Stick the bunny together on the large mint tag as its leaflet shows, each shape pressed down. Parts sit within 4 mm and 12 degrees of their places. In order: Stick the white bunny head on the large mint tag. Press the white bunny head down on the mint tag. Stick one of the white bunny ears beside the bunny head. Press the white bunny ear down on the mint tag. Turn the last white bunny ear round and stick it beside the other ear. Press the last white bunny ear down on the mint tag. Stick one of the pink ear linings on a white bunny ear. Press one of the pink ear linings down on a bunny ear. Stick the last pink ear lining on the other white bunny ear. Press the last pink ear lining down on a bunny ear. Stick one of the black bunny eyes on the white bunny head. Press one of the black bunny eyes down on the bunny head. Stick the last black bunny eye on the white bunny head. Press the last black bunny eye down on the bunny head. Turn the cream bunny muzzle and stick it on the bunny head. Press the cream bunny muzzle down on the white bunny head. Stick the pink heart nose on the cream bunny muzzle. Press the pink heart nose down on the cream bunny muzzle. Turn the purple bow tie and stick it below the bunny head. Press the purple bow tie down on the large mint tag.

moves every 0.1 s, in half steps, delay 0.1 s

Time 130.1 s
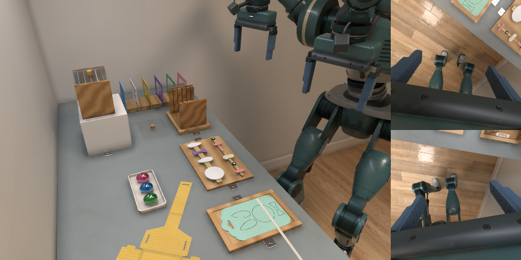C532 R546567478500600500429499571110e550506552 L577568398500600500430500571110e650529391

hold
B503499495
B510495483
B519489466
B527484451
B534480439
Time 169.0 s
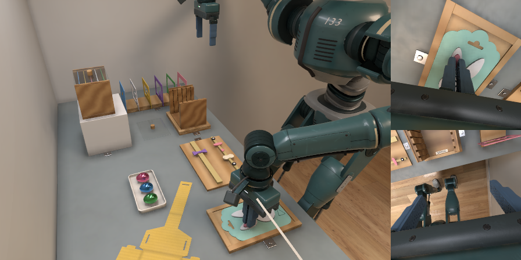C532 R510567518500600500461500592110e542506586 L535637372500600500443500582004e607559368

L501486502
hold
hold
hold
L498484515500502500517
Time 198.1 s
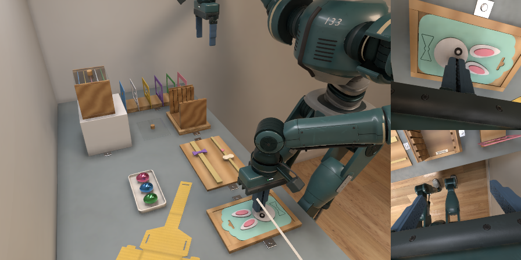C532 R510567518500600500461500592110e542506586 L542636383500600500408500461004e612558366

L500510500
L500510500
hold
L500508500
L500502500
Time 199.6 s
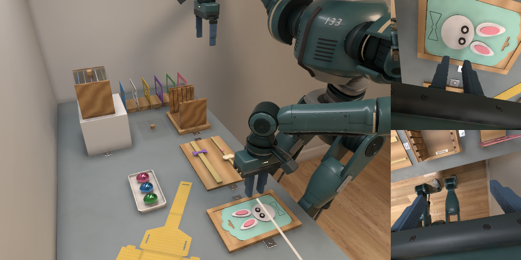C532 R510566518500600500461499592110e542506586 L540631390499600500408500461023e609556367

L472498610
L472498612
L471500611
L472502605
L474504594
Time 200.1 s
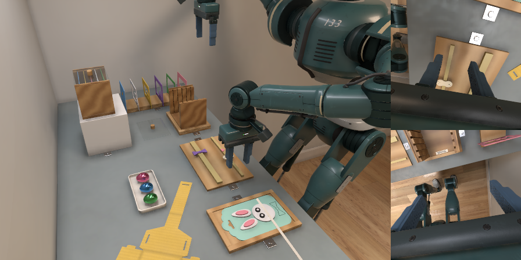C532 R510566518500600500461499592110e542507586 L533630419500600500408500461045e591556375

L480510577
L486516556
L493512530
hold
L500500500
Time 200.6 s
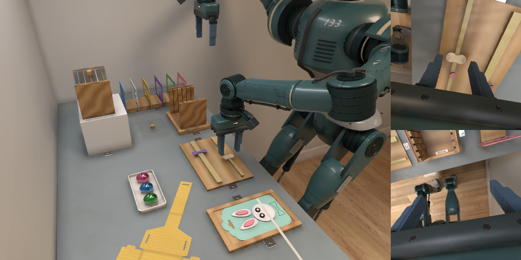C532 R510567518500600501461499592110e542507586 L528632437500600500408500461045e580559385

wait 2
L499508498
L499518498
L500522500
L500518500
L500512500
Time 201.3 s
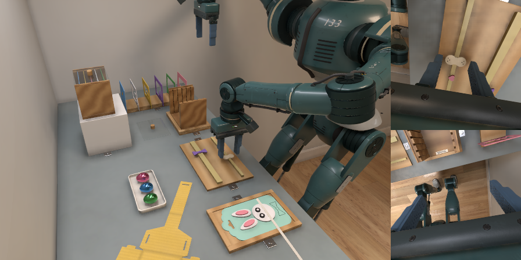C532 R510567518500600500461500592110e542507586 L528635437500600500408500461045e579561385

L500508500
hold
hold
hold
L500500500500500500487
hold
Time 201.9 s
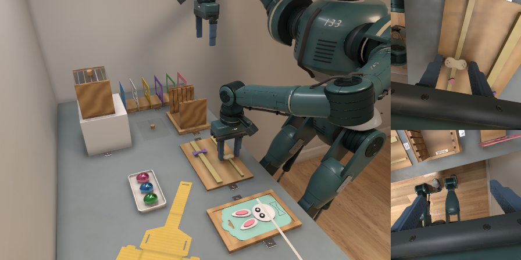C532 R510567518500600500461500592110e542507586 L528637437500600500408500461045e579561385

hold
hold
L500492500
L501476497500504500500
L505466485500516500500
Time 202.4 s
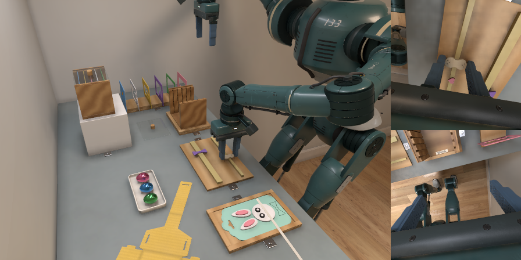C532 R510567518500600500461500592110e542507586 L528636437500600500408500461036e579561385

L514466465500536500500
L520476442500552500500
L527488426500562500500e553480457
Re498496501 L530498417499566498500
L531500414499570498500
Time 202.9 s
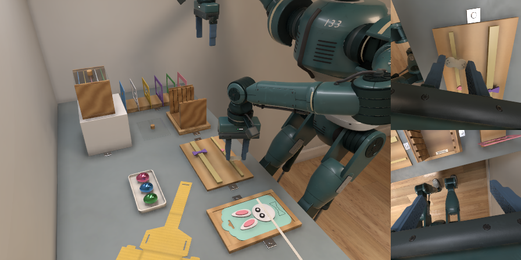C532 R510567518500600500461500592110e542507586 L533630423499600500400499502036e588556378

L533500413499570498500
L534504412499570498500
L530500413498570501500
L530500413498570501500
L530502417499568498500
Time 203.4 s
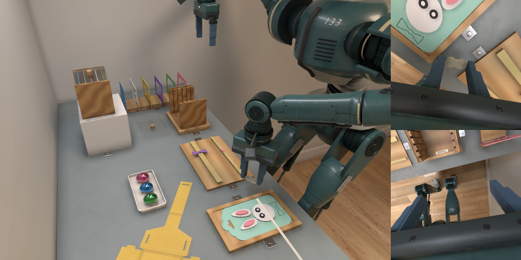C532 R510567518500600500461500592110e542506586 L541630400499600500421499561036e605554368

L529508422499564498500
L525516435500556500500
L517522449498542501500
L511520469497526499500
L505510485
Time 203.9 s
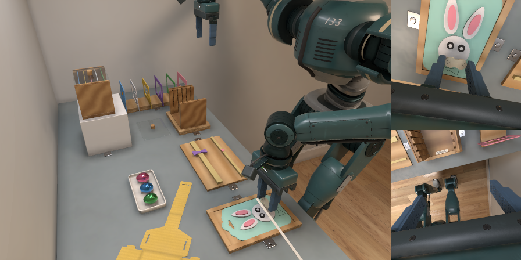C532 R510566518500600500461500592110e542506586 L548633383499600500459499591036e617555365

L501502497500502500500
hold
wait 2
L498508501
L499516503
L499518503
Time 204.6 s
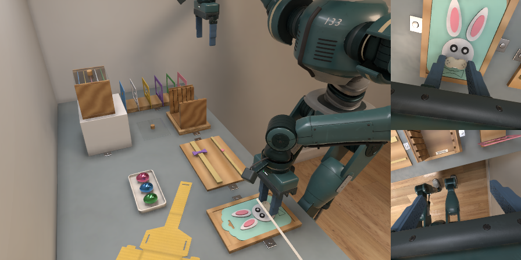C532 R510567518500600500461500592110e542506586 L548635382499600500461500592036e618556365

L500512500
L499508498
L499506498
hold
hold
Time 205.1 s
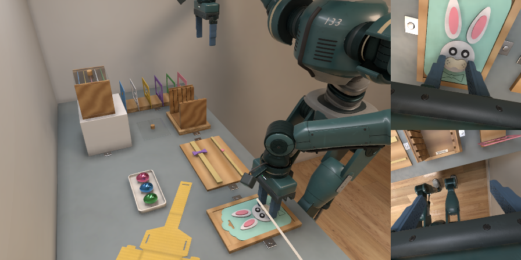C532 R510567518500600500461499592110e542506586 L548638382500600500461500592036e617557365

L500500500500502500510
L500500500500502500506
L500500500500500500500
hold
hold
L500494500
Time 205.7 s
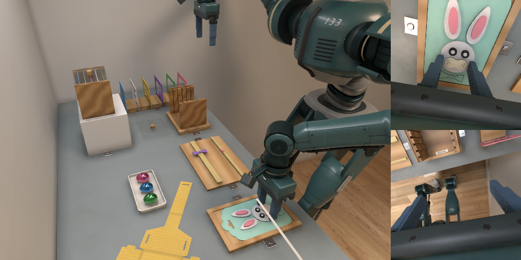C532 R510567518500600500461500592110e542506586 L548638382500600500461500592042e617557365

L500490500
L500490500
hold
hold
hold
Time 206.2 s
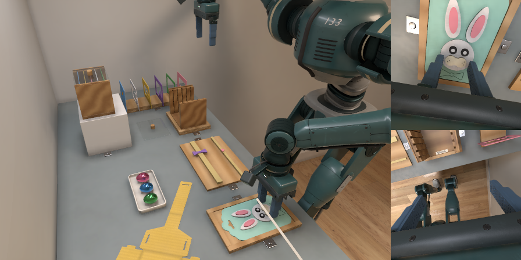C532 R510567518500600500461500592110e542506586 L548636382500600500461500592042e617557365

L500500500500500500480
hold
hold
hold
hold
hold
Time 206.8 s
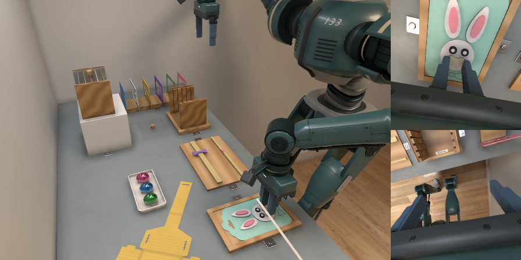C532 R510567518500600500461500592110e542506586 L548636382500600500461500592022e617557365

L500504500
L500508500
L500510500
L500510500
L500510500
hold
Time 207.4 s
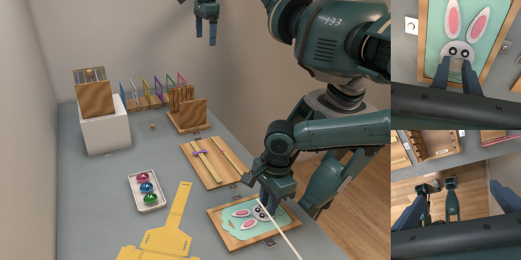C532 R510566518500600500461500592110e542506586 L548637382499600500461500592022e617557365

L500502500
L500490500
L500482500
hold
hold
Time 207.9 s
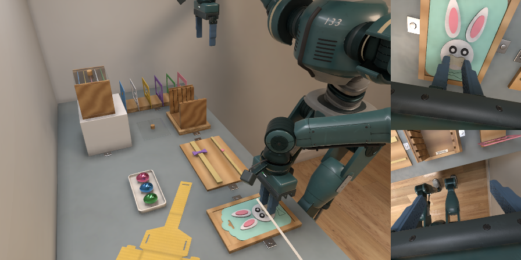C532 R510567518500600500461499592110e542506586 L548636382500600500461500592022e617557365

L500500500
hold
L496490509
L492476524
L482470549
L473478574e453486511
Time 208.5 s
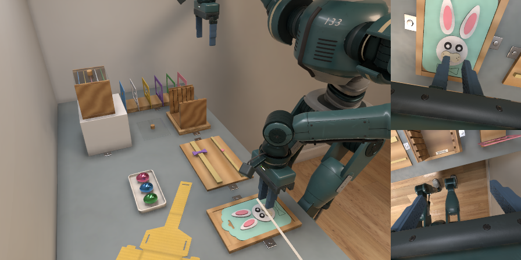C532 R510566518500600500461499592110e542506586 L546632386499600500461500592022e617556365

L466490592
L461496603
L461500607
L461500607
L460500608
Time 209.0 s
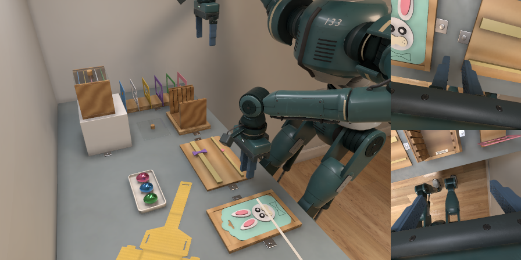C532 R510566518500600501461499592110e542506586 L537630411500600500461500592022e600554370

L460500608
L462500604
L464502596e430502561
L470508580
L477514564
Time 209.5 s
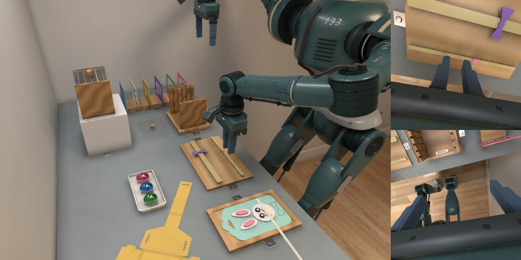C532 R510566518500600501461499592110e542506586 L527630438500600500461500592022e580556385

L486514542
L493506519
hold
hold
hold
hold
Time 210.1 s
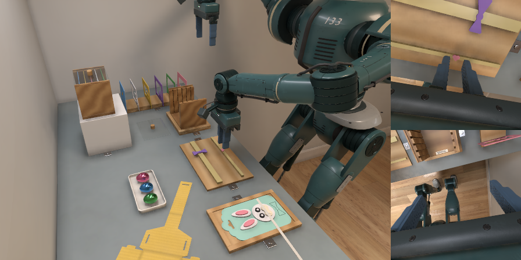C532 R510567518500600500461499592110e542506586 L524632446500600500461500592022e573558391

L499510498
L496520498
L497522499
L498518501500498500500
L500512500
L500508500
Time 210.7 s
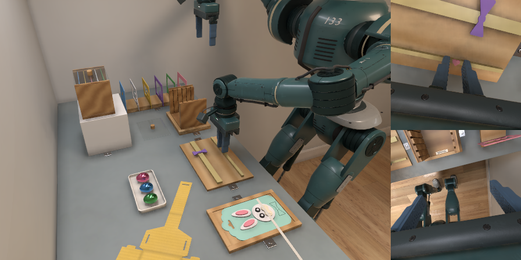C532 R510567518500600500461500592110e542506586 L524636446500600500461500592022e573560392

hold
hold
hold
L500500500500500500487
hold
hold
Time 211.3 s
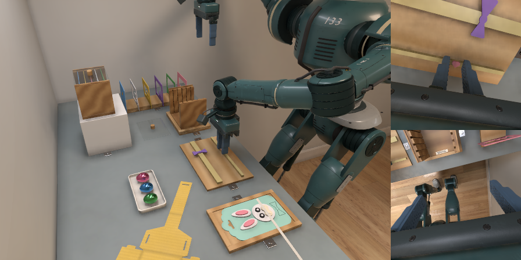C532 R510567518500600500461500592110e542506586 L524637445500600500460500592019e573561392

hold
L502492499
L501476497
L506464484
L515466460
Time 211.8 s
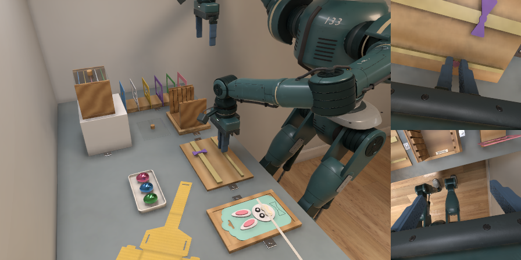C532 R510567518500600500461500592110e542506586 L524635445500600500460500592012e573559392

L524478433
L530490413500502500500
L535498402
L537500398
L539500397
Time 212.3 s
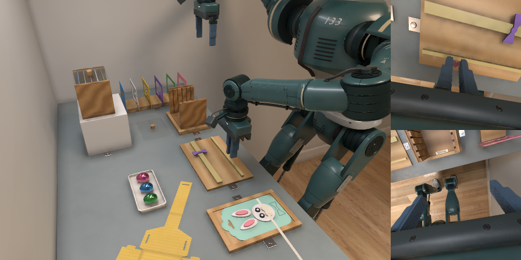C532 R510567518500600500461500592110e542506586 L530630427499600500461499592012e586556379

L539500397
L537502398e574492463
L537502398e571492470
L535502402e565494476
L533504410
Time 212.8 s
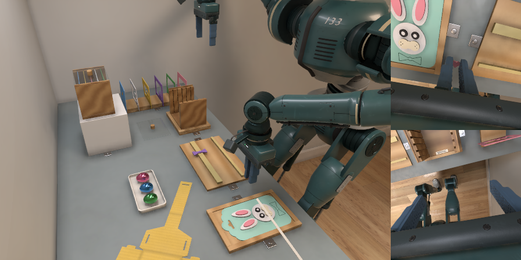C532 R510567518500600500461500592110e542506586 L541630400499600500461499592012e606554368

L527510426
L521520444
L513520464499502498500
L506510484
hold
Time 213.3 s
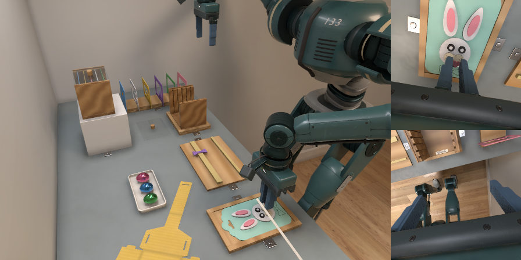C532 R510566518500600500461500592110e542506586 L547633382500600500462500592012e617555365

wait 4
L498500501
hold
hold
hold
L499506498500498500500
L499514498500496500500
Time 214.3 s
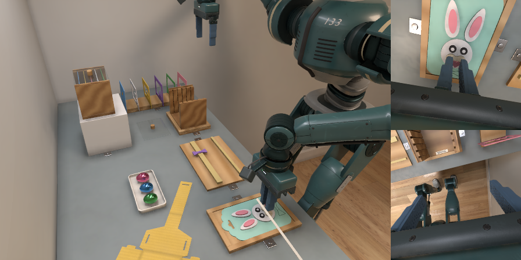C532 R510567518500600500461499592110e542506586 L547634382500600500462500593012e617555365

L499516498
L500514500
L500508500
L500506500
hold
